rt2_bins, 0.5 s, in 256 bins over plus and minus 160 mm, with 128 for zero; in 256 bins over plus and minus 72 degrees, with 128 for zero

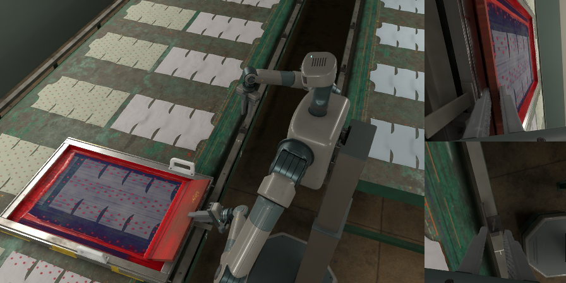R 482 -442 131, 0 0 -100, -97 26 1, 30. L 445 265 71, 88 11 -45, 45 5 89, 16. Base. Camera -101 1224 1630, 31 -65 -70, -90 -44 2

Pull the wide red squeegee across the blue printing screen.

0 128 128 128 128 128 128 195 147 133 156 124 161 127 255 128 128 128
